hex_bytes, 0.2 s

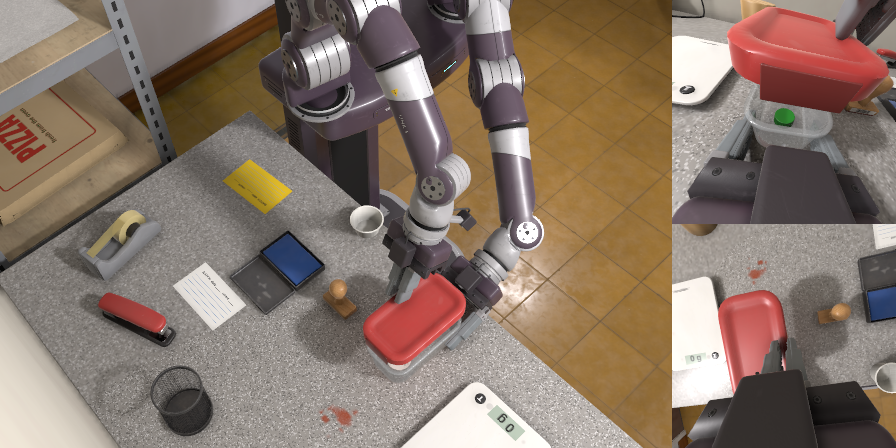R 39 1099 642, -29 91 -30, -66 3 75, 11. L 101 1215 638, -71 34 -62, -66 0 75, 77. Camera 1233, -5 82 58, 100 6 0

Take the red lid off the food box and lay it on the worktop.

8107FE7DD800800800FF6800800800800800800493
